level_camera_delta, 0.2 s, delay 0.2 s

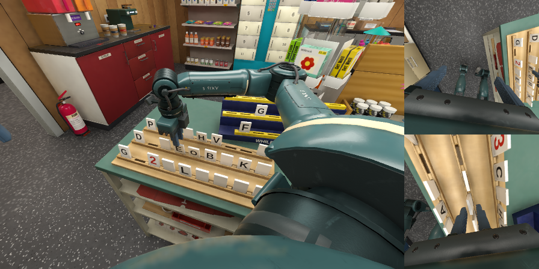R -83 375 400, 4 99 10, 33 -10 94, 22. L -363 165 150, 0 100 0, 73 0 68, 110. Base. Head -43 41. Camera 472, 0 66 75, 100 0 0

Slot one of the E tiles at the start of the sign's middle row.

R501529500500499500500 L500500500 B500500500
